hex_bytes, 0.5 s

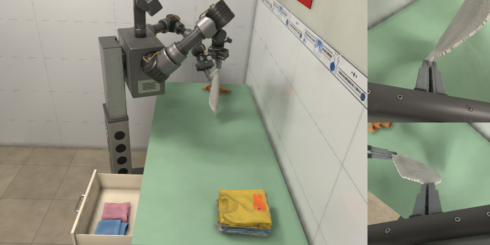R 222 687 1717, 14 96 25, 77 5 -63, 2. L 196 837 1879, 38 69 -61, -85 0 -53, 3. Base. Camera 1838, 2 53 85, 100 -3 0

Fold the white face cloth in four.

7518858A39218223C8FFF81084E70679063588AFF6800800800
